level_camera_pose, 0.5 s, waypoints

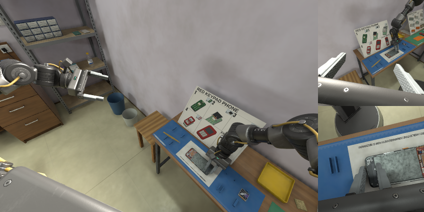R 278 752 271, -30 92 -27, -67 0 74, 24. L -250 351 475, 92 38 14, 4 26 -97, 110. Camera 775, 0 70 71, 100 0 0
R569688318470592473433500574024 L437588369592538514504526403110

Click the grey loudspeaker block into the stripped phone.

R570687318469591473434500575000 L438588369
